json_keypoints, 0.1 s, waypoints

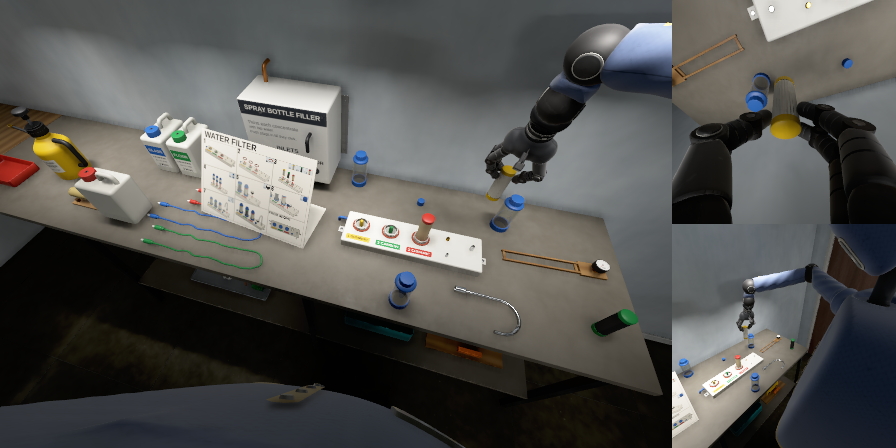R 840 -276 267, 31 -7 -95, 37 93 5, 29, tips 0 -26 176, 15 25 177, -15 25 178. Base. Camera 129 14 828, 58 17 -80, 28 -96 -1
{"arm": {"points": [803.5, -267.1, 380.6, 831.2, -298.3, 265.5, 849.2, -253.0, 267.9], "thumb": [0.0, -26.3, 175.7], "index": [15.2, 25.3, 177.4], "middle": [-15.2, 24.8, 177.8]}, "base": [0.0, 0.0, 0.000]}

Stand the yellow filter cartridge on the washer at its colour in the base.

{"arm": {"points": [782.5, -200.5, 380.4, 815.5, -219.4, 265.3, 823.6, -185.9, 267.3], "thumb": [0.0, -21.1, 174.6], "index": [15.2, 21.9, 176.1], "middle": [-15.2, 19.0, 176.4]}}
